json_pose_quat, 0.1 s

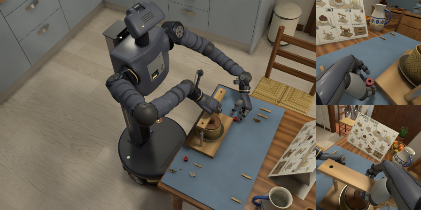R 446 7 1020, -3 30 -95, 100 9 -1, 34, tips 16 22 124, 24 71 125, 6 71 125, -10 43 56, -22 42 51. L 527 170 813, -23 -63 -74, -94 34 0, 20, tips 15 -22 124, 15 -71 125, 6 -43 74, -10 -40 66, -21 -39 59. Base. Camera 842 -858 2295, -40 46 -79, 81 57 -8
{"right": {"position": [0.446, 0.007, 1.020], "rotation": [0.116, -0.668, -0.728, -0.102], "gripper": 0.034, "thumb": [0.016, 0.022, 0.124], "index": [0.024, 0.071, 0.125], "middle": [0.006, 0.071, 0.125], "ring": [-0.010, 0.043, 0.056], "little": [-0.022, 0.042, 0.051]}, "left": {"position": [0.527, 0.170, 0.813], "rotation": [0.294, 0.537, -0.763, 0.205], "gripper": 0.020, "thumb": [0.015, -0.022, 0.124], "index": [0.015, -0.071, 0.125], "middle": [0.006, -0.043, 0.074], "ring": [-0.010, -0.040, 0.066], "little": [-0.021, -0.039, 0.059]}, "base": [0.000, 0.000, 0.000]}

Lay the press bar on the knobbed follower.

{"right": {"position": [0.446, 0.006, 1.012], "rotation": [0.114, -0.666, -0.731, -0.099], "gripper": 0.019, "thumb": [0.019, 0.054, 0.114], "index": [0.021, 0.054, 0.120], "middle": [0.006, 0.056, 0.120], "ring": [-0.010, 0.042, 0.056], "little": [-0.021, 0.041, 0.051]}, "left": {"position": [0.527, 0.170, 0.799]}}
